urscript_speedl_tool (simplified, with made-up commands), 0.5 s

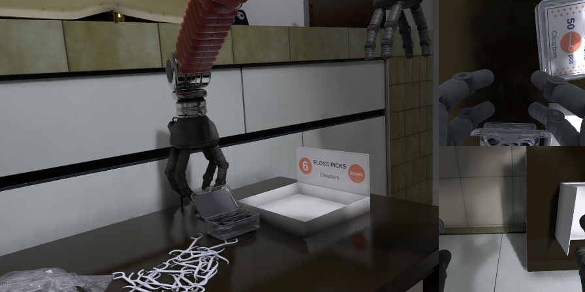R 371 -35 820, 0 100 0, -81 0 -58, 126, tips 18 -74 147, 18 74 147, -18 74 147, -18 -74 147. L -58 203 760, 0 100 0, 82 0 57, 35, tips 18 26 147, 18 -25 146, -18 -25 146, -18 26 146. Camera 260, -1 15 99, 100 8 0

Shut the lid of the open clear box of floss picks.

right: speedl(in_tool([0.000, 0.000, 0.000, 0.00, 0.00, 0.00]), a=5)
right: rq_move(0)
right: set_thumb([0.000, 0.000, 0.000])
right: set_index([0.000, 0.000, 0.000])
right: set_middle([0.000, 0.000, 0.000])
right: set_ring([0.000, 0.000, 0.000])
left: speedl(in_tool([-0.061, -0.001, -0.031, 0.00, 0.00, 0.00]), a=5)
left: rq_move(182)
left: set_thumb([0.000, 0.000, 0.000])
left: set_index([0.000, 0.000, 0.000])
left: set_middle([0.000, 0.000, 0.000])
left: set_ring([0.000, 0.000, 0.000])
